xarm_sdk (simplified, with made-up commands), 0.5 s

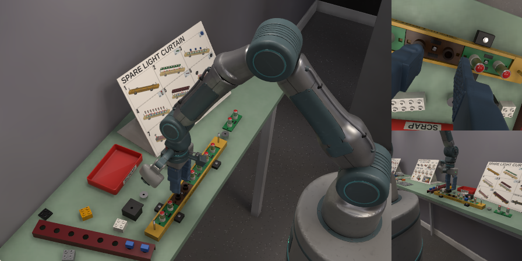R 523 73 80, 0 10 -100, 7 99 10, 40. Base. Camera 75 899 1276, 30 -64 -71, -91 -42 0
arm.set_servo_cartesian([523.4, 73.5, 79.6, 174.5, -0.3, 175.8])
arm.set_gripper_position(382)
base.move(0.0, 0.0, 0.0)

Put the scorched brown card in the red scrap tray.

arm.set_servo_cartesian([523.6, 73.1, 78.5, 174.5, -0.3, 175.8])
arm.set_gripper_position(648)
base.move(0.0, -0.1, 0.0)
